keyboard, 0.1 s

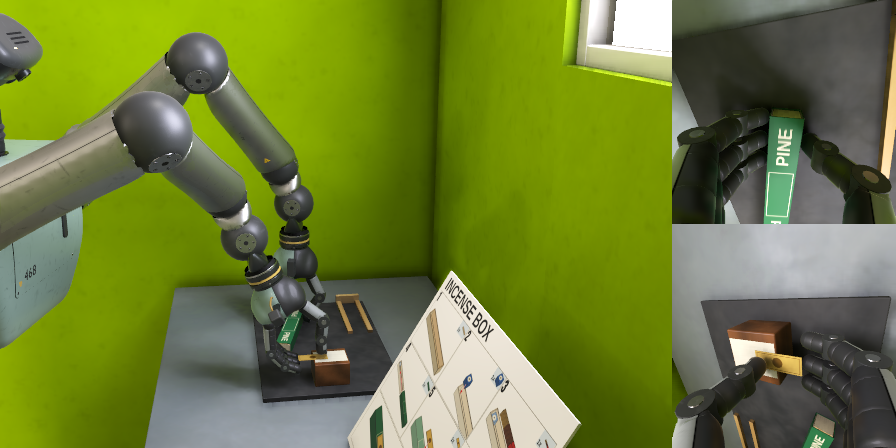R -51 577 1197, 42 91 6, -90 42 -13, 33, tips 0 -26 145, 23 24 147, 0 25 147, -23 24 147. L -82 608 1441, 0 100 2, 100 0 -9, 29, tips 0 24 145, 23 -22 146, 0 -22 146, -23 -23 146. Base. Camera 637, 0 28 96, 100 0 0

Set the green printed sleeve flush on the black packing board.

R> d1 x1 L> r6 z12
